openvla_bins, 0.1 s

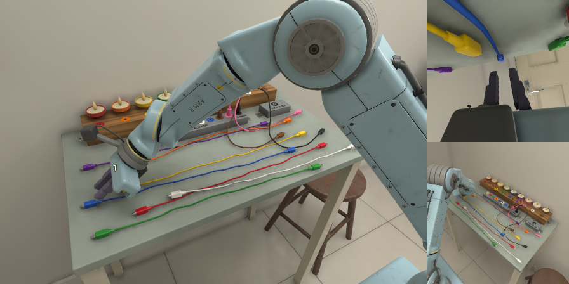R -236 93 557, -73 67 16, 35 56 -75, 18. Base. Camera 1244, 2 -80 -60

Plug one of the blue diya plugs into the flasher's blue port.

124 132 129 129 127 128 63 128 128 128
